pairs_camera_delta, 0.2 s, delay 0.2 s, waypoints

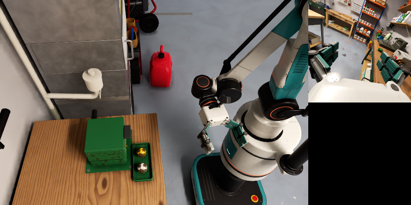R 247 154 796, 26 85 -46, -95 14 -29, 120. Camera 968, 0 -62 -78

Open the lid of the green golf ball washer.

position x=-34 y=-4 z=+24 rotation rx=+3.1 ry=+5.0 rz=+6.1 grip=-40
